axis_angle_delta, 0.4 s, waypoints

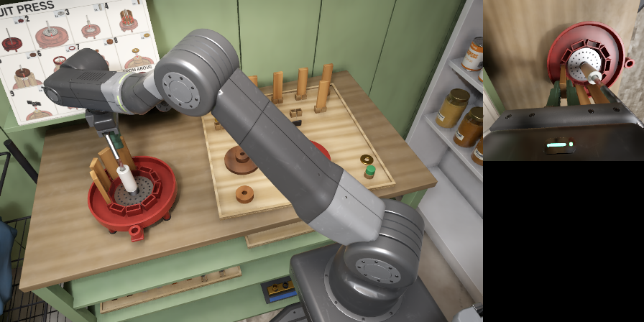R 559 473 188, 0 0 -100, -100 1 0, 11. Base. Camera -163 300 833, 64 -14 -75, -27 -96 -5

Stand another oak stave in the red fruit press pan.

position: 0.0 0.0 -1.1; gripper: 0.0
base: 0.0 0.0 0.0
